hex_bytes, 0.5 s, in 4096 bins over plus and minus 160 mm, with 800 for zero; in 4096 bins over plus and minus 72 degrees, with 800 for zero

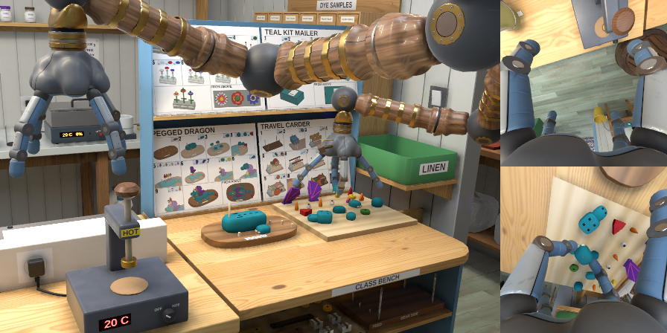R 301 500 1658, 0 100 0, -4 0 100, 40, tips 0 -30 179, 136 0 165, 0 30 178, -137 0 165. L -300 233 910, 0 100 0, 54 0 84, 195, tips 0 110 179, 110 0 179, 0 -110 179, -110 0 179. Base. Camera 1490, 1 26 97, 100 -4 0

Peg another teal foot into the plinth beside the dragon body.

D9469F8097FB7F998BD01800800800800800800800800800800800800800800800800800800000800800800800800800800800800800800800800800800
